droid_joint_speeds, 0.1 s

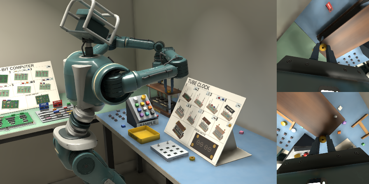R joints 96 9 -89 79 -84 93 -163, 476 15 958, -1 0 -100, 80 -60 0, 22. L joints 112 34 -117 77 111 -81 165, 548 223 959, 0 0 -100, -80 -60 0, 22. Torso joints 340. Base. Camera -531 -1579 1512, 44 85 -28, 88 -47 -5

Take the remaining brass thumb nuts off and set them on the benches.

[0.14, -0.02, 0.10, -0.06, 0.11, 0.15, -0.02, 0.87, 0.08, -0.01, 0.06, -0.04, 0.04, -0.13, -0.02, 0.89, 0.000, 0.000, 0.000, 0.00]
